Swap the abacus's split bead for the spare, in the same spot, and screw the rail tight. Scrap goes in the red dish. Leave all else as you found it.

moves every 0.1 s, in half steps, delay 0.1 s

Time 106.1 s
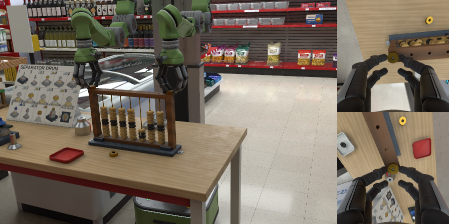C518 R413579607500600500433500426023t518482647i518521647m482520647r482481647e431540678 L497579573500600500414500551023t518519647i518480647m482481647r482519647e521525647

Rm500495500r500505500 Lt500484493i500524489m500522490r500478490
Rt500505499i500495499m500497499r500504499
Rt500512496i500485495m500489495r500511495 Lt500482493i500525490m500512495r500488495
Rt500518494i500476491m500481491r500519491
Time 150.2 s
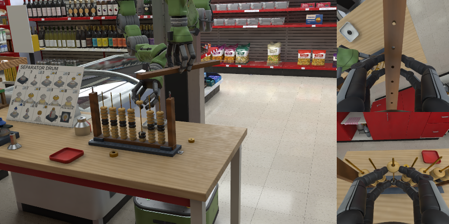C518 R468596586469564430409500540022t518482647i518520647m482513645r482488645e457554702 L505560575500600500559500419027t518522646i518478646m482478646r482522646e524523646

R493502496i500493498
R495502503500500500500
Rm500501501
Rr500499501
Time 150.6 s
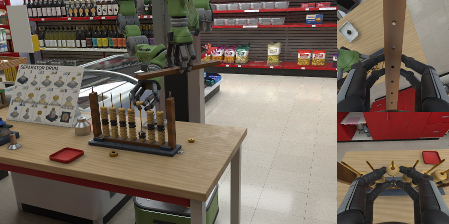C518 R467597585469564430408500540024t518481647i518520647m482515645r482487645e457554701 L505561575500600500559500419027t518522646i518478646m482478646r482522646e524523646

hold
R497498503i499494499
Ri499494499
Ri499494499
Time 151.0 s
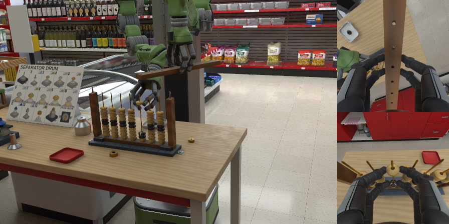C518 R467597585469564430408500540024t518481647i518521647m482515646r482486646e457554701 L506561575500600500559500419027t518522646i518478646m482478646r482522646e524523646

R497498503i499494498
Rt501503499i499494498
hold
hold
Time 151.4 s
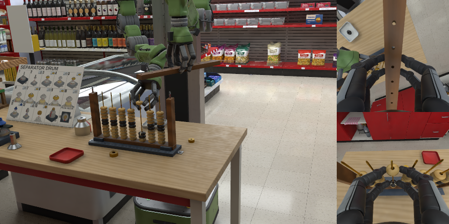C518 R467597585469564430408500540024t518480647i518520647m482515646r482486646e457554701 L506561575500600500559500419027t518522646i518478646m482478646r482522646e524523646

R497474503t500506498i499491497m500498499r500503499
R499452504i499491498
R499442504i499492498m500498499
R499446504i499492498
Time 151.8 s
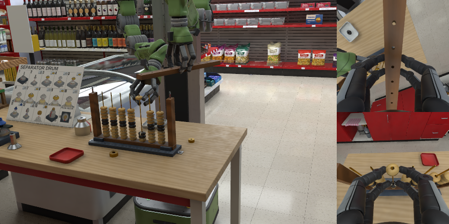C518 R466590586469564430408500540023t519480647i518519647m482514645r482488645e456553701 L506561575500600500559500419027t518522646i518478646m482478646r482522646e524523646

R493454505
R484470509
R461484519
R442492529
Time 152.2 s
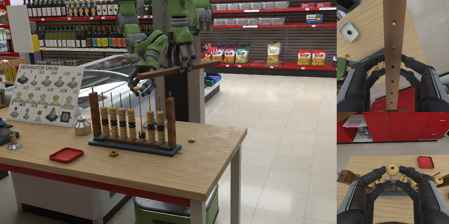C518 R464582587470564430408500540023t519480647i518519647m482513645r482489645e456552702 L506561575500600500559500419027t518522646i518478646m482478646r482522646e524523646

R430500534
R430504534 Li499533484m499531486r499470486
R445504526
R466504518
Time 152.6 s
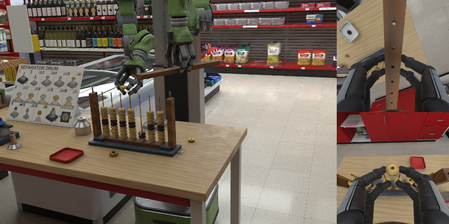C518 R450583593470565430408501540023t519480647i518519647m482513645r482489645e450554710 L505561575500600500559500419027t518522646i518478646m482478646r482522646e524523646

R485502508
hold
hold
hold
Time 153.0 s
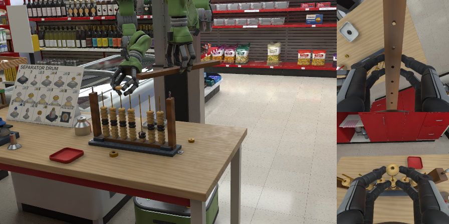C518 R447583594469564430408500540023t519480647i518519647m482513645r482489645e449555712 L505561575500600500559500419027t518522646i518478646m482478646r482522646e524523646

R499498504
hold
R500502503 Li499533484m499531486r499470487
R503510503 Li499533484m499531486r499470487
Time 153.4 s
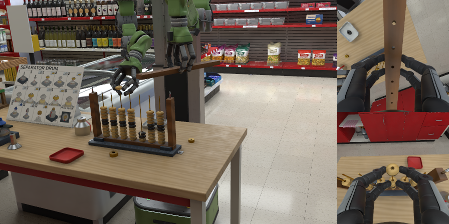C518 R447583594469564430408500540023t519480647i518519647m482513645r482489645e449555713 L505561575500600500559500419027t518522646i518478646m482478646r482522646e524523646

R503512503 L500498503i499533484m499531486r499470487
R501510501 Li499533484m499531486r499470486
R500508503 Li499533484m499531486r499470486
R500508503 Li499533484m499531486r499470487
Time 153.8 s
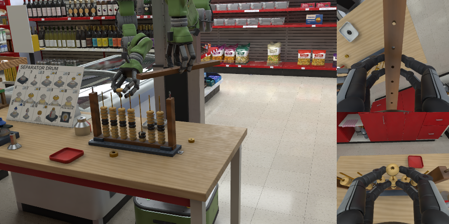C518 R448586594469564430409500540023t519480647i518519647m482513645r482489645e449555713 L505561575500600500559500419027t518522646i518478646m482478646r482522646e524523646

R500508503 Li499533484m499531486r499470487
R500510503 Li499533484m499531486r499470487
R500520503 Li499533484m499531486r499470487
R500530503 Li499533484m499531486r499470487
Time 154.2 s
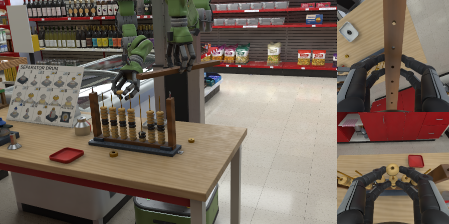C518 R448588594469564430409500540023t519480647i518519647m482513645r482489645e449556713 L505561575500600500559500419027t518522646i518478646m482478646r482522646e524523646

R500538503 Li499533484m499531486r499470487
R500540503 Li499533484m499531486r499470487
R500538503 Li499533484m499531486r499470487
R499532504 Li499533484m499531486r499470487
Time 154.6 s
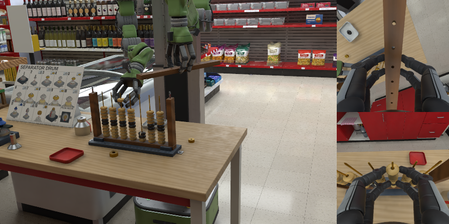C518 R448597594469564430409500540023t519480647i518519647m482513645r482489645e449557713 L505561575500600500559500419027t518522646i518478646m482478646r482522646e524523646

R499520501 Li499533484m499531486r499470487
R499512501 Li499533484m499531486r499470487
R500504503t500503499i500496499 Li499533484m499531486r499470487
Rt500499500i500499500 Li499533484m499531486r499470487
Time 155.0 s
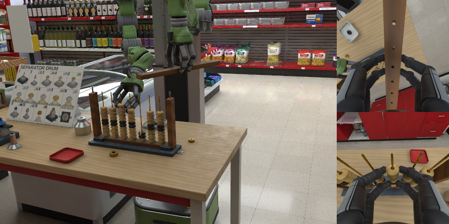C518 R448601594469564430409500540023t519480647i518519647m482513645r482489645e449558713 L505561575500600500559500419027t518522646i518478646m482478646r482522646e524523646

Ri500501500m500501500r500499500 Li499533484m499531486r499470487
Rt500498500i500502500m500502500r500498500 Li499533484m499531486r499470487
Rt500498500i500503500m500503500r500497500 Li499533484m499531486r499470487
Rt500497500i500503500m500504500r500496500 Li499533484m499531486r499470487
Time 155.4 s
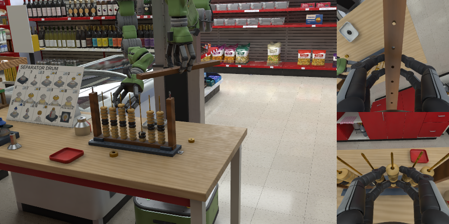C518 R448601594469564430408500540027t519478648i518521647m482514645r482488645e449559713 L505561575500600500559500419027t518522646i518478646m482478646r482522646e524523646

Ri500503500m500507501r500491501 Li499533484m499531486r499470487
Rt500499499i500502499m500507501r500491501 Li499533484m499531486r499470487
Rm500506501 Li499533484m499531486r499470487
Rr500496501 Li499533484m499531486r499470487
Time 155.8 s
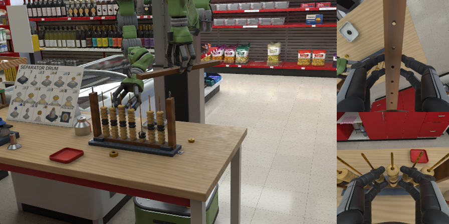C518 R448601594469564430408500540033t519476647i518524647m482521646r482479646e449559713 L505561575500600500559500419027t518522646i518478646m482478646r482522646e524523646

Li499533484m499531486r499470487
Li499533484m498531486r498470487
Rr500499500 Li499533484m498531486r498470487
Li499533483m498531486r498470486
Li498533483m498531486r498470486
R502498510 Li498533484m498531486r498470487
R508494521 Li498533484m498531486r498470486
R522498530t500501500i500499500r500501500 Li498533484m498531486r498470486
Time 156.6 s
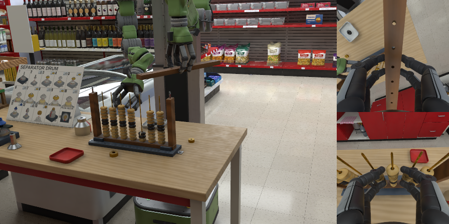C518 R448601595469564430409500540033t519476647i518525646m482523646r482476647e449559714 L505561575500600500559500419027t518522646i518478646m482478646r482522646e524523646

R537508533t500504499i500494499m500495499r500506499 Li498533484m498531486r498470486
R552524520t500502500i500498500m500499500r500502500 Li498533484m498531486r498470486
R561542495i500498500m500498500r500502500 Li498533484m498531486r498470486
R562554478t500505499i500494498m500494499r500506498 Li498533484m498531486r498470486
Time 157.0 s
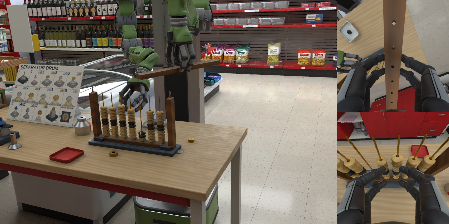C518 R455603600469564430409500540027t519478646i518521646m482521646r482479646e449559717 L505561575500600500559500419027t518522646i518478646m482478646r482522646e524523646

R562560472500500500500t500501500i500499500m500499500r500502500 Li498533484m498531486r498470486
R551562476t500504499i500494499m500495499r500506499 Li498533484m498531486r498470486
R534562482t500499501i500502501m500502501r500497501 Li498533484m498531486r498470486
R515552486i500502501 Li498533484m498531486r498470486
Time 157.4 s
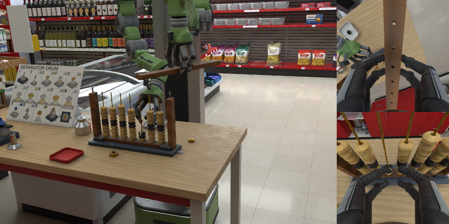C518 R468616594468564430409500541022t519481646i518519646m482518646r482482646e456560707 L506561575500600500559500419027t518522646i518478646m482478646r482522646e524523646

R498538487 Li498533484m498531486r498470486
R489526485t500499500 Li498533484m498531486r498470486
R488522484 Li498533484m498531486r498470486
R492518485 Li498533484m498531486r498470486
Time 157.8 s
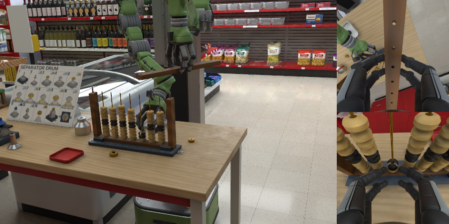C518 R469625591469564430409500541024t519480647i518520646m482520646r482480646e458559701 L506561575500600500559500419027t518522646i518478646m482478646r482522646e524523646

R494512489 Li498533484m498531486r498470486
R495504493 Li498533484m498531486r498470486
Li498533484m498531486r498470486
Li498533484m498531486r498470486
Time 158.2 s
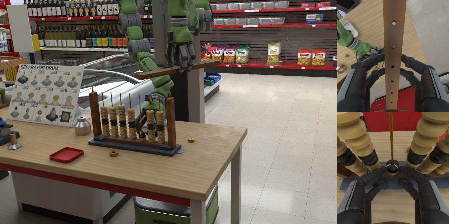C518 R468628588469564430409500541024t519479647i518519646m482520646r482480646e459559698 L506561575500600500559500419027t518522646i518478646m482478646r482522646e524523646

Li498533484m498531486r498470486
Rt500505500i500496500m500495500r500504500 Li498533484m498531486r498470486
Li498533484m498531486r498470486
Rt500505500m500495500r500504500 Li498533484m498531486r498470486
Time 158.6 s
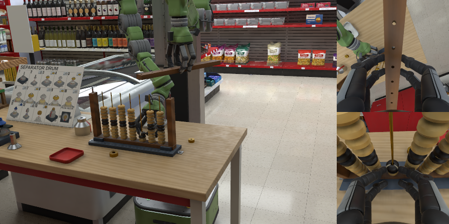C518 R468628588469564430409500541022t519480647i518518646m482519647r482480646e459559697 L506561575500600500559500419027t518522646i518478646m482478646r482522646e524523646

Rt500501499i500498499m500499499r500501499 Li498533484m498531486r498470486
Rt500505498i500493498m500495498r500505498 Li498533484m498531486r498470486
Rt500507497i500489496m500492497r500508497 Li498533484m498531486r498470486
Li498533484m498531486r498470486
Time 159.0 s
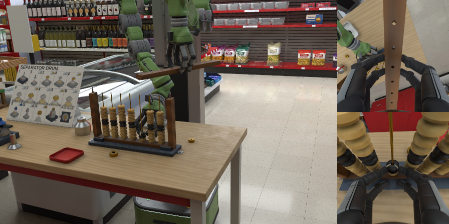C518 R468628588469564430409500541019t519482647i518518646m482515646r482484645e459559697 L506561575500600500559500419027t518522646i518478646m482478646r482522646e524523646

Rm500495498r500505498 Li498533484m498531486r498470486
Rt500507498 Li498533484m498531486r498470486
Li498533484m498531486r498470486
Rr500501500 Li498533484m498531486r498470486
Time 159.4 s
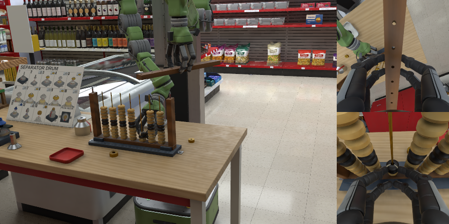C518 R468628588469564430409500541018t519483646i518517646m482507643r482492643e459559697 L506561575500600500559500419027t518522646i518478646m482478646r482522646e524523646

R497490500 Li498533484m498531486r498470486
R497476500 Li498533484m498531486r498470486
R499456501 Li498533484m498531486r498470486
R499438501 Li498533484m498531486r498470486
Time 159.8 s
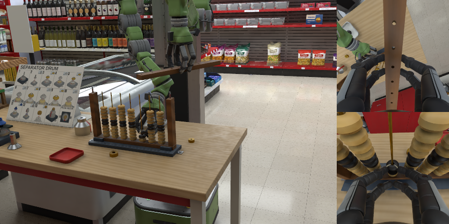C518 R468625588469564430409500541018t519483647i518517646m482507643r482492643e459559698 L506561575500600500559500419027t518522646i518478646m482478646r482522646e524523646

R499426501 Li498533484m498531486r498470486
R497420500 Li498533484m498531486r498470486
R499418499 Li498533484m498531486r498470486
R500418500 Li498533484m498531486r498470486
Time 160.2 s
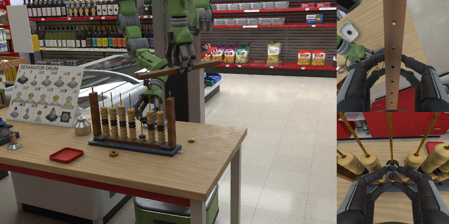C518 R468610588469564430409500540017t519483647i518516646m482507643r482492643e457557702 L506561575500600500559500419027t518522646i518478646m482478646r482522646e524523646

R499426501 Li498533484m498531486r498470486
R497444500 Li498533484m498531486r498470486
R497464500 Li498533484m498531486r498470486
R499480501 Li498533484m498531486r498470486
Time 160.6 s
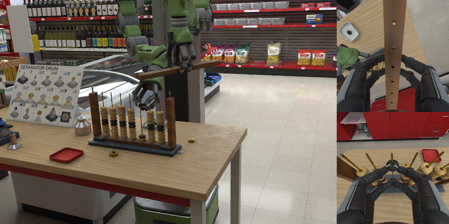C518 R468597588469564430409500540018t518483647i518516646m482507643r482492643e457555703 L506561575500600500559500419027t518522646i518478646m482478646r482522646e524523646

Li498533484m498531486r498470486
Li498533484m498531486r498470486
Li498533484m498531486r498470486
R499498499t500506498i500493498m500501501r500498501 Li498533484m498531486r498470486
R501498496t500505498i500494498m500503501r500497501 Li498533484m498531486r498470486
R501500493t500504499i500495499m500504502r500496502 Li498533484m498531486r498470486
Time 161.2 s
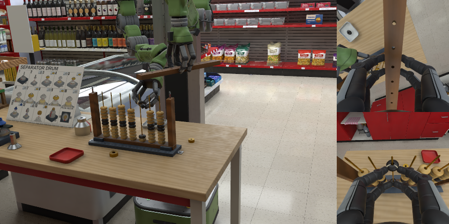C518 R468596588469564430409500541018t518483647i518517646m482507643r482492643e457555703 L506561575500600500559500419027t518522646i518478646m482478646r482522646e524523646

R499500489t500503499i500495499r500496501 Li498533484m498531486r498470486
R496500489t500501499i500495499m500503501r500497501 Li498533484m498531486r498470486
R494502489500500500500t500502500r500497501 Li498533484m498531486r498470486
R494502492m500502501 Li498533484m498531486r498470486
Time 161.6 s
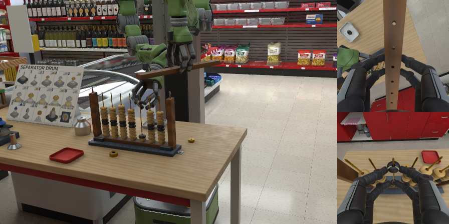C518 R468596586469564430409500541022t518483646i518521647m482511645r482488645e457554701 L505561575500600500559500419027t518522646i518478646m482478646r482522646e524523646

R494500498t500503499 Li498533484m498531486r498470486
R496498504i499493498 Li498533484m498531486r498470486
Ri499493498m500501500 Li498533484m498531486r498470486
Ri499494498r500499500 Lt501477490i498533484m498531486r498470486
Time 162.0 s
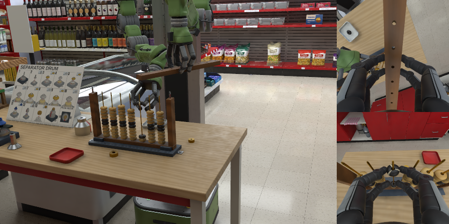C518 R467597585469564430409500541024t518481647i518521647m482513646r482486645e457554701 L506561575500600500559500419027t518522646i518478646m482478646r482522646e524523646

R499500504i499494499 Li498533484m498531486r498470486
Ri499494499 Li498533484m498531486r498470486
Ri499494499 Li498533484m498531486r498469486
R499494501i499494498 Lt500477491i498533484m498531486r498469486
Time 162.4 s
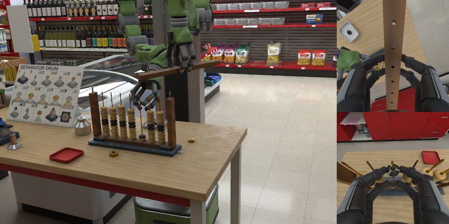C518 R467597585469564430409500541024t518481647i518521647m482514646r482485646e457554701 L506561575500600500559500419027t519522646i518478646m482478646r482522646e524523646

R499474504i499494498 Li498533484m498531486r498469486
R500454506 Li498533484m498531486r498469486
R500444506 Li498533484m498531486r498469486
R499442504 Li498533484m498531486r498469486
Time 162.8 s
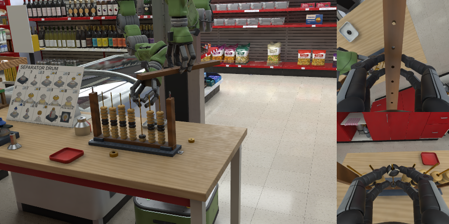C518 R467592585469564430409500541024t518481647i518520647m482514646r482485646e457553701 L506561575500600500559500419027t519522646i518478646m482478646r482522646e524523646

R499452504 Li498533484m498531486r498469486
R493460507 Li498533484m498531486r498469486
R460460518505504494500 Li498533484m498531486r498469486
R421450532511508488500 Li498533484m498531486r498469486
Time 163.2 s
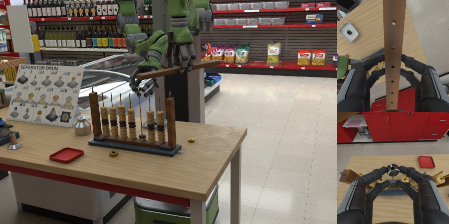C518 R466582586469564430409500541024t518480647i518520647m482514646r482485646e457551701 L506561575500600500559500419027t519522646i518478646m482478646r482522646e524523646

R399448542515512484500 Li498533484m498531486r498469486
R391450545516512485500 Li498533484m498531486r498469486
R388456545516512485500 Li498533484m498531486r498469486
R385466545516514485500 Li498533484m498531486r498469486
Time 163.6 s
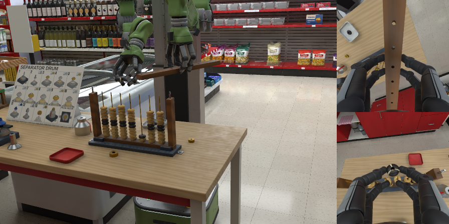C518 R448572593472574438412505547024t518480647i518520647m482514646r482485646e450549705 L505561575500600500559500419027t519522646i518478646m482478646r482522646e524523646

R382478545518514486500 Li498533484m498531486r498469486
R382488545518514486500 Li498533484m498531486r498469486
R385504545518514486500 Li498533484m498531486r498469486
R388520545519516485500 Li498533484m498531486r498469486
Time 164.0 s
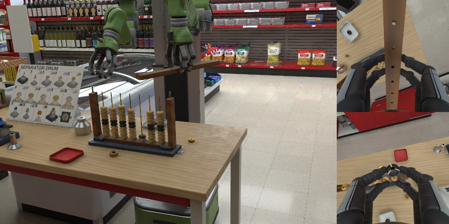C518 R423567603475583450417509555024t518480647i518520647m482514646r482485646e443545705 L505561575500600500559500419027t519522646i518478646m482478646r482522646e524523646

R398546540520516486500 Li498533484m498531486r498469486
R410568532519516488500 Li498533484m498531486r498469486
R428590527518516489500 Li498533484m498531486r498469486
R440600522516516491500 Li498533484m498531486r498469486
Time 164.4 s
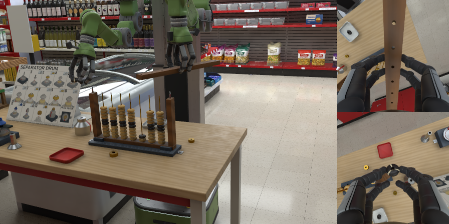C518 R402577611480592465425509565024t518480647i518520647m482514646r482485646e435544703 L505561575500600500559500419027t519522646i518478646m482478646r482522646e524523646

R446606522516516491500 Li498533484m498531486r498469486
R447606520516514491500 Li498533484m498531486r498469486
R447604520516514491500 Li498533484m498531486r498469486
R449600519515514492500 Li498533484m498531486r498469486
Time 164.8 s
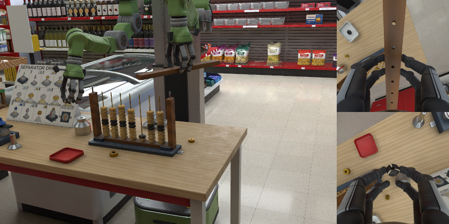C518 R389599615485597479433506574024t518480647i518520647m482514646r482485646e430547699 L505561575500600500559500419027t519522646i518478646m482478646r482522646e524523646

R457588515514512494500 Li498533484m498531486r498469486
R467568513511510496500 Li498533484m498531486r498469486
R482536508506506500500 Li498533484m498531486r498469486
Li499533484m498531486r498469486
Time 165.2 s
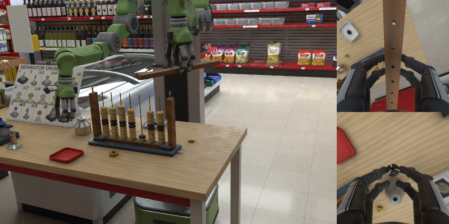C518 R380619619489599491441501580024t518480647i518520647m482514646r482485646e423547692 L505561575500600500559500419027t519522646i518478646m482478646r482522646e524523646

Li499533484m498531486r498469486
R503498503 Li499533484m499531486r499469486
Li499533484m499531486r499469486 B501500500
Li499533484m499531486r499469486 B506501505
